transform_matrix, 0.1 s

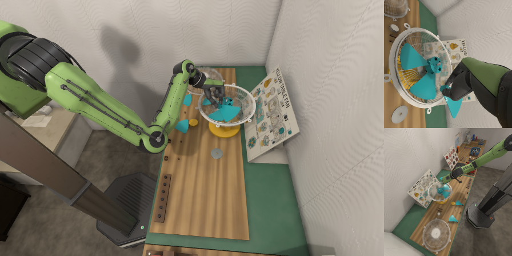R 471 -467 262, -20 -47 -86, 93 -36 -2, 1, tips 15 36 124, 16 58 125, 7 45 63, -10 44 56. Base. Camera -92 -714 887, 50 36 -79, 51 -86 -7
matrix: 0.298 0.934 -0.198 0.471 0.806 -0.357 -0.472 -0.467 -0.511 -0.019 -0.859 0.262; gripper: 0.001; thumb: 0.015 0.036 0.124; index: 0.016 0.058 0.125; middle: 0.007 0.045 0.063; ring: -0.010 0.044 0.056
base: 0.000 0.000 0.000

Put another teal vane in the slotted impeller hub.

matrix: 0.371 0.913 -0.169 0.519 0.814 -0.407 -0.415 -0.482 -0.448 0.016 -0.894 0.270; gripper: 0.000; thumb: 0.018 0.062 0.112; index: 0.021 0.031 0.112
